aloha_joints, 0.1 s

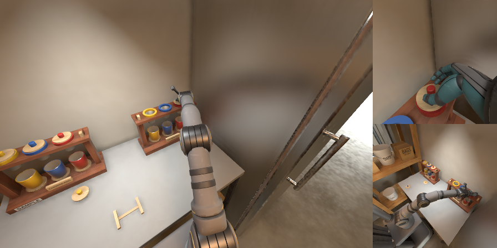R joints 20 45 -10 56 0 17 68, 708 -289 278, 76 17 -63, 27 -96 7, 36, tips 13 15 104, 20 64 105, 5 63 106. Torso joints 586. Base. Camera 13 111 711, 66 -42 -62, -54 -84 0
[0.351, 0.792, -0.166, 0.981, 0.005, 0.293, 1.187, 0.44, 0.013, 0.015, 0.104, 0.020, 0.064, 0.105, 0.005, 0.063, 0.106, 0.586, 0.000, 0.000, 0.000]

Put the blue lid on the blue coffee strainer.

[0.302, 0.675, -0.185, 1.062, -0.019, 0.342, 1.182, 0.45, 0.013, 0.015, 0.104, 0.020, 0.064, 0.105, 0.005, 0.063, 0.106, 0.586, 0.000, 0.000, 0.000]
